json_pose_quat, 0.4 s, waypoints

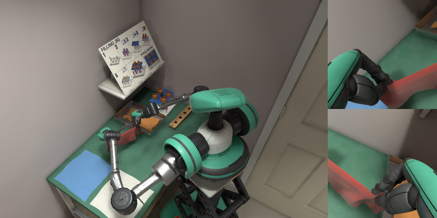R 487 183 156, 2 16 -99, 98 19 5, 0, tips 13 38 124, 26 46 124, 5 50 126, -10 43 56, -22 42 51. L 481 359 159, 12 -11 -99, -99 -7 -11, 0, tips 12 -46 120, 25 -47 125, 5 -60 123, -10 -43 56, -22 -42 51. Base. Camera -395 659 1273, 56 -44 -70, -61 -79 1
{"right": {"position": [0.487, 0.183, 0.156], "rotation": [0.046, -0.634, -0.769, -0.069], "gripper": 0.000, "thumb": [0.013, 0.038, 0.124], "index": [0.026, 0.046, 0.124], "middle": [0.005, 0.050, 0.126], "ring": [-0.010, 0.043, 0.056], "little": [-0.022, 0.042, 0.051]}, "left": {"position": [0.481, 0.359, 0.159], "rotation": [0.000, 0.726, -0.683, 0.083], "gripper": 0.000, "thumb": [0.012, -0.046, 0.120], "index": [0.025, -0.047, 0.125], "middle": [0.005, -0.060, 0.123], "ring": [-0.010, -0.043, 0.056], "little": [-0.022, -0.042, 0.051]}, "base": [0.000, 0.000, 0.000]}

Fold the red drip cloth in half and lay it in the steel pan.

{"right": {"position": [0.466, 0.171, 0.171], "rotation": [0.031, -0.710, -0.698, -0.087], "thumb": [0.018, 0.069, 0.110], "index": [0.019, 0.034, 0.118], "middle": [0.004, 0.036, 0.117]}, "left": {"position": [0.510, 0.340, 0.171], "rotation": [-0.025, 0.652, -0.749, 0.113], "thumb": [0.018, -0.063, 0.112], "index": [0.018, -0.033, 0.118], "middle": [0.005, -0.053, 0.120], "little": [-0.021, -0.041, 0.051]}}
